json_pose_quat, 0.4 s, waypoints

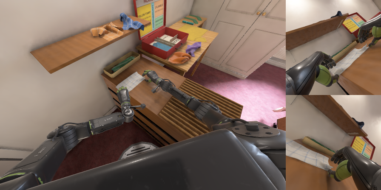R 651 -186 725, 62 37 -70, 66 24 71, 29, tips 15 25 124, 21 69 125, 4 69 126, -13 69 122, -27 71 109. L 538 -7 722, 71 -3 -71, -71 -7 -70, 29, tips 15 -25 124, 21 -69 125, 4 -69 125, -13 -70 122, -27 -71 109. Base. Head -15 55. Camera 92 -20 1303, 55 -15 -82, -26 -97 0
{"right": {"position": [0.651, -0.186, 0.725], "rotation": [0.171, 0.505, 0.770, 0.351], "gripper": 0.029, "thumb": [0.015, 0.025, 0.124], "index": [0.021, 0.069, 0.125], "middle": [0.004, 0.069, 0.126], "ring": [-0.013, 0.069, 0.122], "little": [-0.027, 0.071, 0.109]}, "left": {"position": [0.538, -0.007, 0.722], "rotation": [0.251, -0.671, 0.635, -0.289], "gripper": 0.029, "thumb": [0.015, -0.025, 0.124], "index": [0.021, -0.069, 0.125], "middle": [0.004, -0.069, 0.125], "ring": [-0.013, -0.070, 0.122], "little": [-0.027, -0.071, 0.109]}, "base": [0.000, 0.000, 0.000], "head": [-0.262, 0.959]}

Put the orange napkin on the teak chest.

{"right": {"position": [0.614, -0.204, 0.753], "rotation": [0.169, 0.501, 0.772, 0.353]}, "left": {"position": [0.498, -0.018, 0.751], "rotation": [0.255, -0.669, 0.636, -0.287]}, "head": [-0.260, 0.959]}
